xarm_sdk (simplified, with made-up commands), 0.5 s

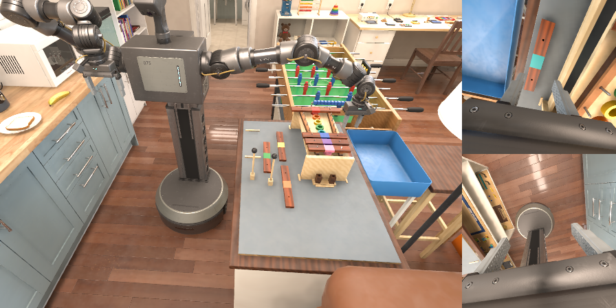R 358 -146 381, 0 0 -100, 0 -100 0, 110. L 127 905 145, 0 0 -100, 11 -99 0, 50. Base. Camera 1196 444 866, -74 -9 -67, -12 99 0
right.set_servo_cartesian([358.3, -146.1, 381.3, -179.9, -0.1, 0.0])
right.set_gripper_position(850)
left.set_servo_cartesian([126.6, 905.3, 145.0, 179.9, 0.2, 6.3])
left.set_gripper_position(386)
base.move(0.0, 0.0, 0.0)

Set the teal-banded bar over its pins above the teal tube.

right.set_servo_cartesian([358.5, -145.8, 381.2, -179.9, -0.1, 0.0])
left.set_servo_cartesian([128.4, 913.2, 74.4, 180.1, -0.2, 3.3])
